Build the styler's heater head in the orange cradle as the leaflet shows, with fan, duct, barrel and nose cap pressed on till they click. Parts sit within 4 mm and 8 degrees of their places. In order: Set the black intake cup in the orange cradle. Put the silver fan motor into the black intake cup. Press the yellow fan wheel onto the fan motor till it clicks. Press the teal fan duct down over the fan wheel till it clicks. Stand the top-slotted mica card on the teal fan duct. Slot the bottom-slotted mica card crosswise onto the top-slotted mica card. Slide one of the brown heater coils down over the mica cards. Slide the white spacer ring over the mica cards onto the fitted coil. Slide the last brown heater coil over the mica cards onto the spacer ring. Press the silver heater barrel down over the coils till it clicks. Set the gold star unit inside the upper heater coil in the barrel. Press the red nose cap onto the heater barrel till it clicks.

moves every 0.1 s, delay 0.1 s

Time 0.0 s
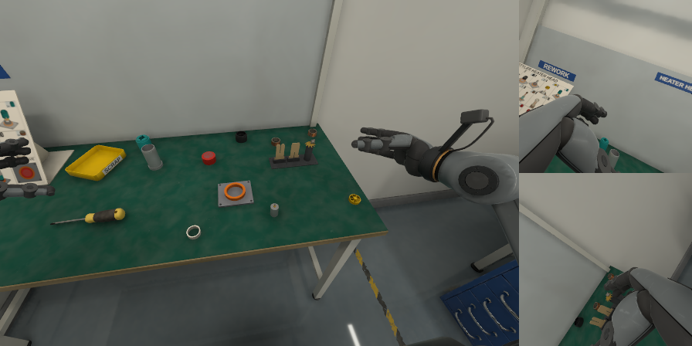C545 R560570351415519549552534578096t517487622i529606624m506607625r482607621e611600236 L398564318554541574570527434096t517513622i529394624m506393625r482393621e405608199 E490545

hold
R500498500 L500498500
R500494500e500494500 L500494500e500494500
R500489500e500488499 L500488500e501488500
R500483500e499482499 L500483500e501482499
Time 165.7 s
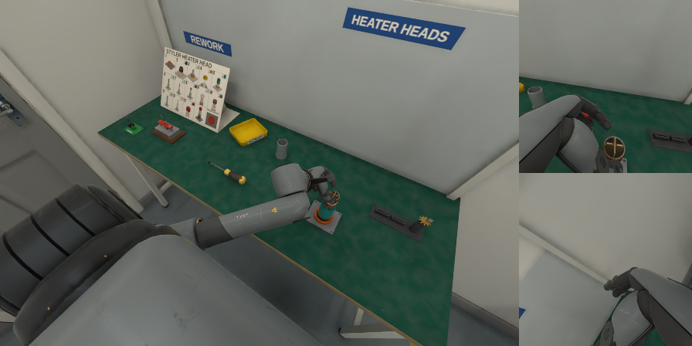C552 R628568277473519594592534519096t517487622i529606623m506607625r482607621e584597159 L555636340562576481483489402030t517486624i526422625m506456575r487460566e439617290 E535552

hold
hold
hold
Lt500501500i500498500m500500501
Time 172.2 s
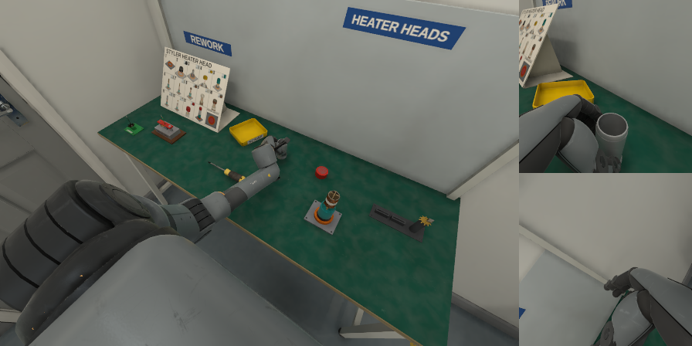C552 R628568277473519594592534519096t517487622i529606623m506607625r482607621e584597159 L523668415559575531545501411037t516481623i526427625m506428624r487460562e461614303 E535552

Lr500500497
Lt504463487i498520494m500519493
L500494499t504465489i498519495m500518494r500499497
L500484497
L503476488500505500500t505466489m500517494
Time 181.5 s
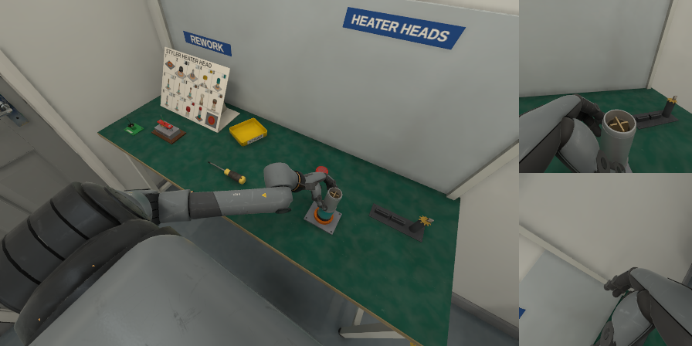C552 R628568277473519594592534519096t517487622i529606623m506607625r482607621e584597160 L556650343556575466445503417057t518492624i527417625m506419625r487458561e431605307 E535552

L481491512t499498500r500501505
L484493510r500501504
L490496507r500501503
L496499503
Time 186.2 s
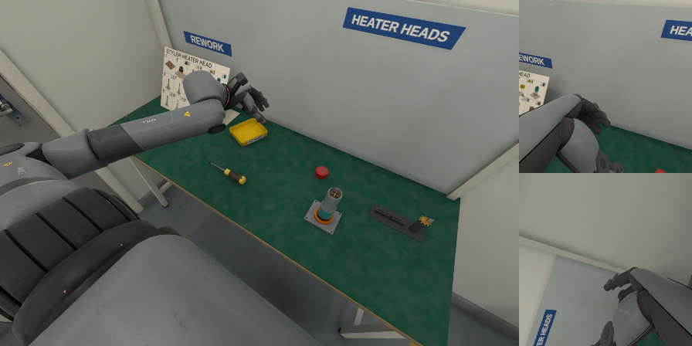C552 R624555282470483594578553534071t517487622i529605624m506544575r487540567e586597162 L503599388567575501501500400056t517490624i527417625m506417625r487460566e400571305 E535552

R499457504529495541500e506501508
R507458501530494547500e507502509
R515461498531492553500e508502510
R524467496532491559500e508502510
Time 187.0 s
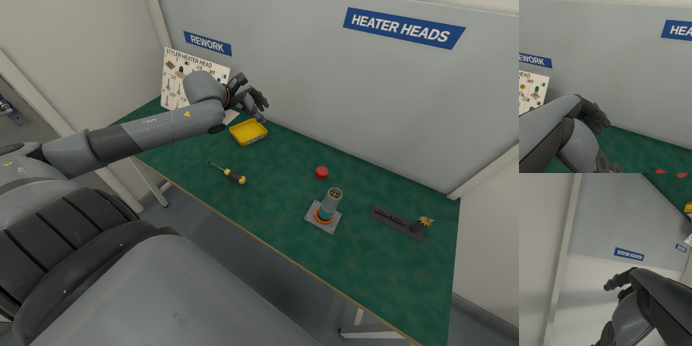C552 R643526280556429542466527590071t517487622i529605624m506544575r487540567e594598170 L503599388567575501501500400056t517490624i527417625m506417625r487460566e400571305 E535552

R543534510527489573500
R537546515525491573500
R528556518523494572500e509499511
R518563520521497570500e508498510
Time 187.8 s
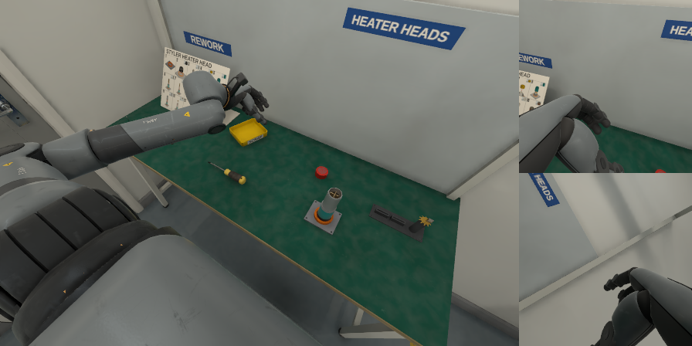C552 R663576294554568549535429561071t517487622i529605624m506544575r487540567e601597179 L503599388566575501501500400056t517490624i527417625m506417625r487460566e400571305 E535552

R480553511504509548500e506497506
R478546508501509542500e506497506
R478538505499509535500e505497506
R480532503498508529500e504497505
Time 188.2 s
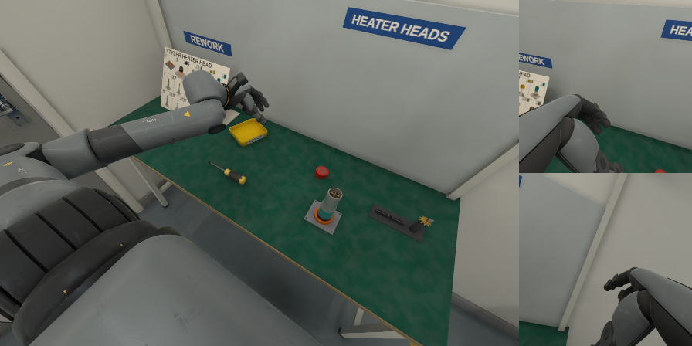C552 R653599299505587549580467550071t517487622i529605624m506544575r487540567e603596182 L503599388567575501501500400056t517490624i527417625m506417625r487460566e400571305 E535552

R484524502498507522500e504498504
R488517501497505516500e503498503
R492510500498503510500e502499502
hold
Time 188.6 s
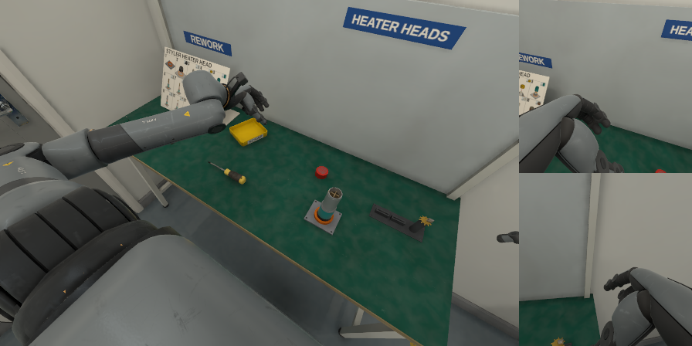C552 R646609299482586547590495543071t517487622i529605624m506544575r487540567e604595183 L503599388567575501501500400056t517490624i527417625m506417625r487460566e400571305 E535552

hold
hold
hold
R499513508495498497500t500501500i500497501
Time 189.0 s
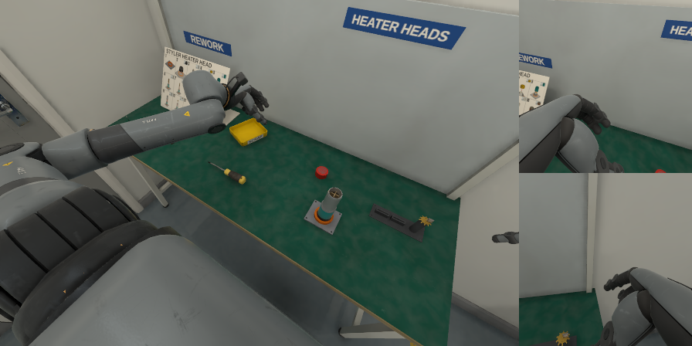C552 R645609299481586547590497542071t517487622i529605624m506544575r487540567e604595183 L503599388567575501501500400056t517490624i527417625m506417625r487460566e400571305 E535552

R497528518490496494500t500506502i499488502
R496541527487494491500t500512502i498484501
R496549532484493490500t500514501i499487500
R495553533483493489500t500511500i499490500
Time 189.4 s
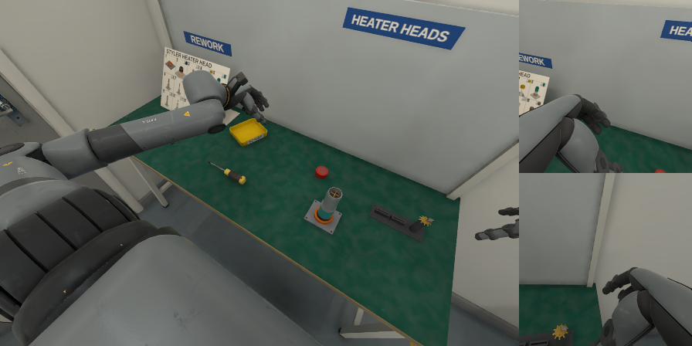C552 R644623307487594532587495549055t517496624i528591625m506544575r487540567e606596196 L503599388566575501501500400056t517490624i527417625m506417625r487460566e400571305 E535552

R495552532483493489500t500509499i499489500
R495542526486494490500t500511500i499488500
R497529519490495493500t500513500i499489500
R498516510495497496500t500512500i499488500
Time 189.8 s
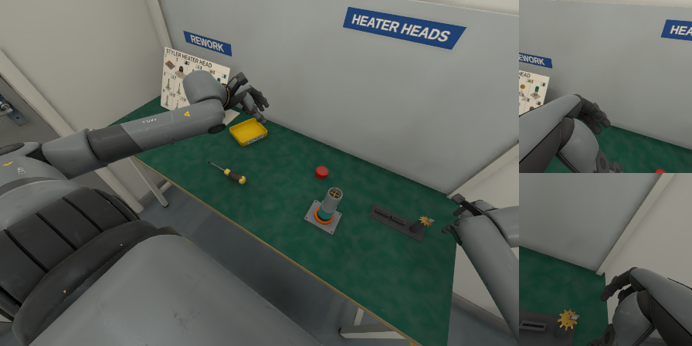C553 R642643319500600509581495558035t517509624i526578625m506544575r487540567e605598212 L503599387566575501501500400056t517490624i527417625m506417625r487460566e400571305 E535552

Rt500509500i499488500
Rt500507500i500494500
Rt500508500i500494500
Rt500510500
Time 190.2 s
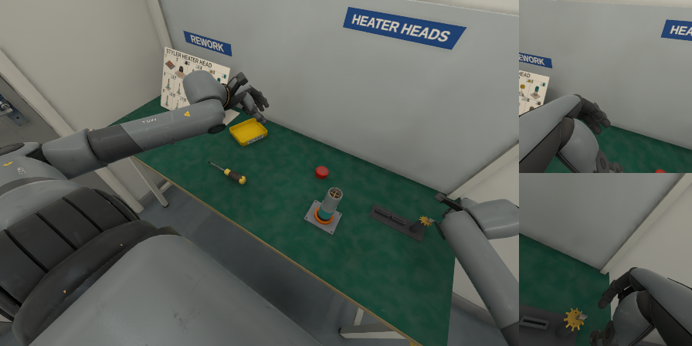C552 R642646321502600506580495560018t517520624i525566625m506544575r487540567e605599214 L503599388567575501501500400056t517490624i527417625m506417625r487460566e400571305 E535552

Rt500502500i500494499m500500499r500500499
Rt501514496i499484494m500500497r500500497
R499502501t500502500i500501500m500499500r500500501
R495508507500501500500t500506499i500497499m500499500r500500501
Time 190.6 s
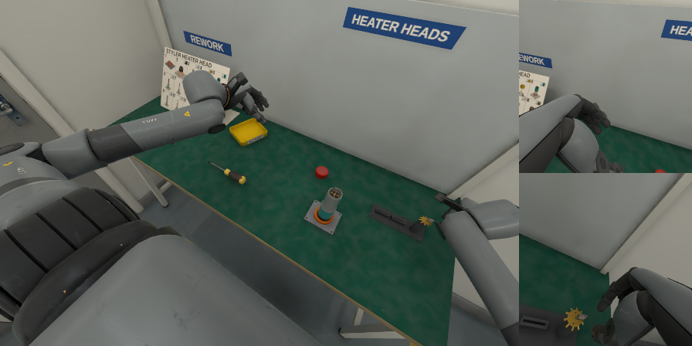C552 R642646321502600506580495560002t518531622i524554622m506544573r487540565e605599214 L503599388567575501501500400056t517490624i527417625m506417625r487460566e400571305 E535552

R491515512t501511497i500492497m500500498r500500498
R492517510500501500500t499500500i500501500m500500501r500501500e495503510
R495514505t499495502i501509503r500500501
R498507501m500500502
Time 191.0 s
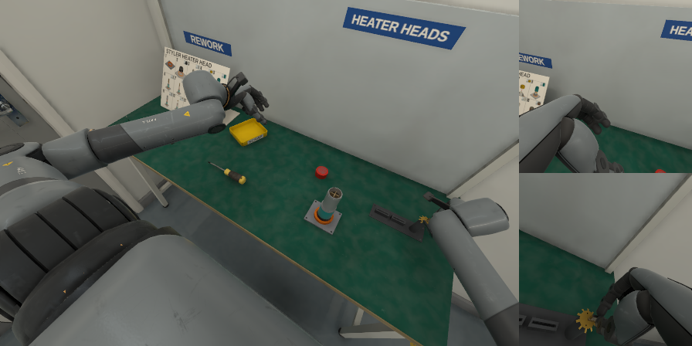C553 R639652325501600506581495559000t517536622i524554622m506543574r487541565e603600218 L503599387566575501501500400056t517490624i527417625m506417625r487460566e400571305 E535552

R500502500
hold
R500500500
Rt500506500i499495500
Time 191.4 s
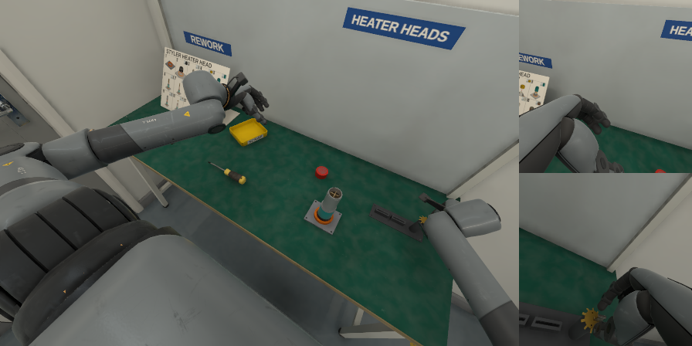C552 R639653325501600506581495559007t516529624i525563625m506544575r487540567e602601218 L503599388567575501501500400056t517490624i527417625m506417625r487460566e400571305 E535552

Rt500507500i499494500
Rt500507500i499493500
Rt500506499i499493499
Rt500506500i499493500
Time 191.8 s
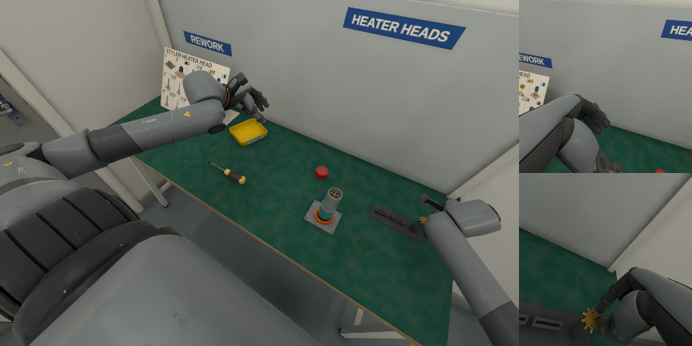C552 R639653325501600506581495559000t516536624i524557626m506544575r487540567e602601218 L503599388567575501501500400056t517490624i527417625m506417625r487460566e400571305 E535552

Rt500505500i499494500
Rt501502499i500497499
Rt502505497i500493496m500500498r500500498
Rt502506497m500500497r500500497
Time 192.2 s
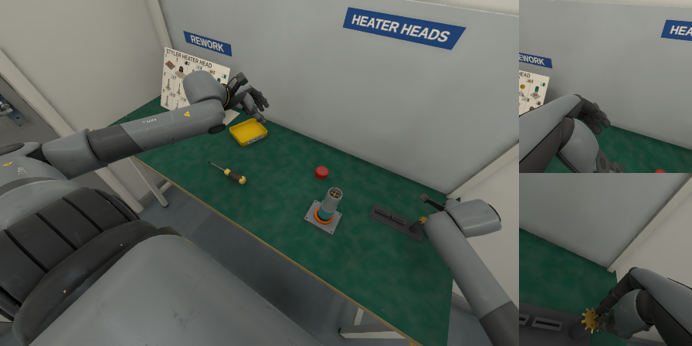C552 R639653325502600506581495559000t516538624i524552625m506544575r487540567e603601218 L503599388567575501501500400056t517490624i527417625m506417625r487460566e400571305 E535552

Rt502511497i499492497m500500497
Rm500500497r500500497
Ri499490497m500500497r500500497
hold
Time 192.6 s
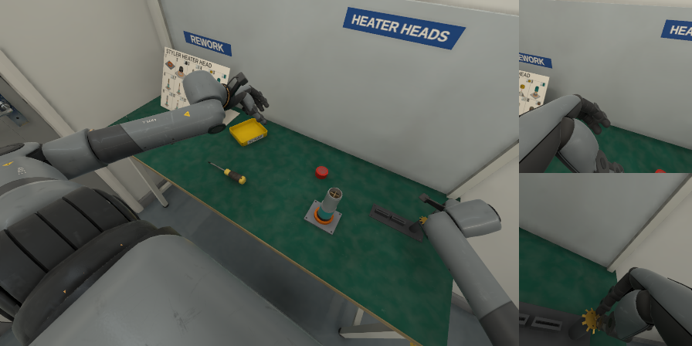C552 R639653325501600506581495559000t516540623i524553626m506544571r487540563e602601218 L503599388567575501501500400056t517490624i527417625m506417625r487460566e400571305 E535552

R500498500m500500497r500500497
R500490500
R500481500m500500497r500501498
R500472500
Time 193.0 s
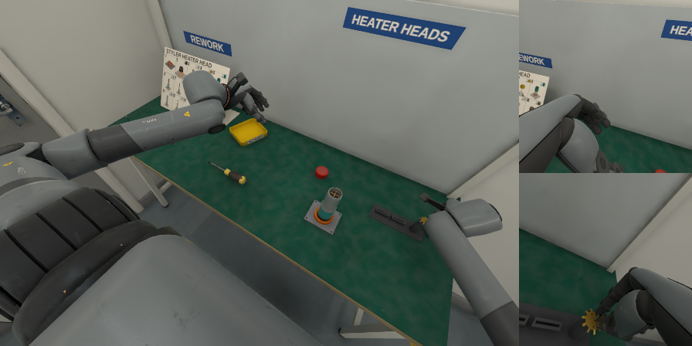C552 R639650325501600506581495559000t515540624i524553626m506544568r487540560e603600217 L503599388567575501501500400056t517490624i527417625m506417625r487460566e400571305 E535552

R499467500
R494467501500498500500m500501499r500501499
R485470503500495500500
R466476508499489501500e505495500
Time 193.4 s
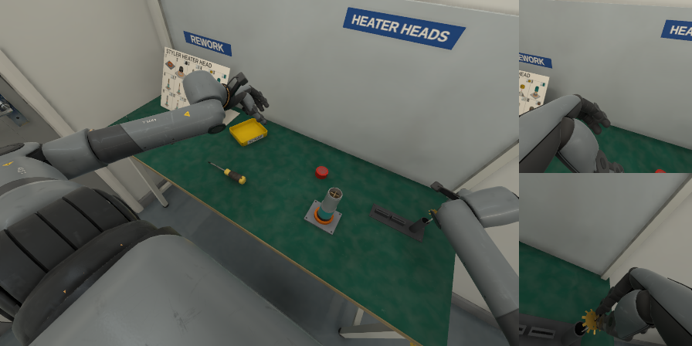C552 R637637325502600507580495560000t515540624i524553626m506544566r487542559e606597217 L503599388567575501501500400056t517490624i527417625m506417625r487460566e400571305 E535552

R450480512499484501500e502497502
R442482513500482500500e499500504
R441482513500481500500e498500507
R441483513500481501500e498500511
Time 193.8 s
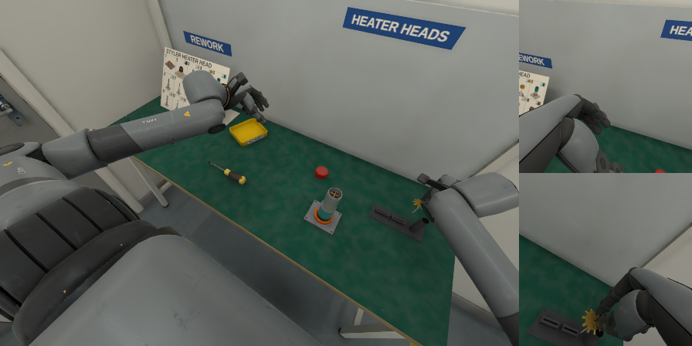C552 R616628330500600506564495577000t515540624i524553626m506545565r487542558e606597219 L503599388567575501501500400056t517490624i527417625m506417625r487460566e400571305 E535552

R442482513500481501500e497499515
R442482513500482501500e496498518
R441482513500482501500e495497521
R441482513500481500500
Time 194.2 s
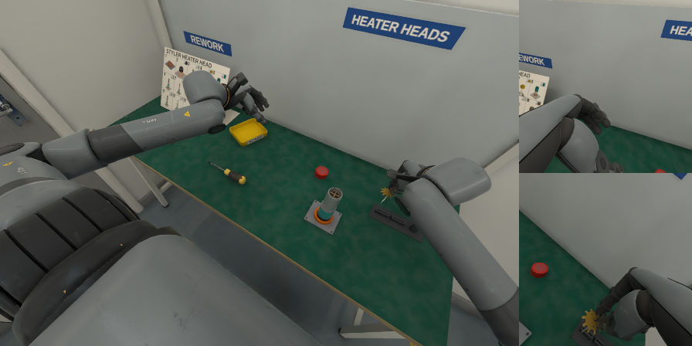C552 R590620335498600506540495592000t515540624i524553626m506545565r487542558e604596226 L503599388566575501501500400056t517490624i527417625m506417625r487460566e400571305 E535552

R445483512500482500500
R456486509500486501500
R469490507500490501500
R485495503t504508498
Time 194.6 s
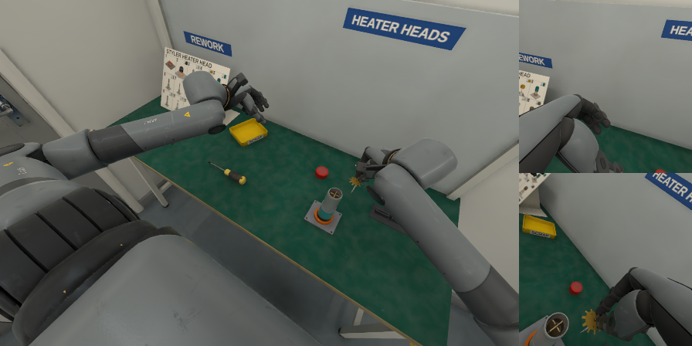C552 R569614340497600505517495598000t515540624i524553626m506545565r487542558e602595235 L503599388567575501501500400056t517490624i527417625m506417625r487460566e400571305 E535552

R496498501500498500500
hold
hold
R493506497503502500500
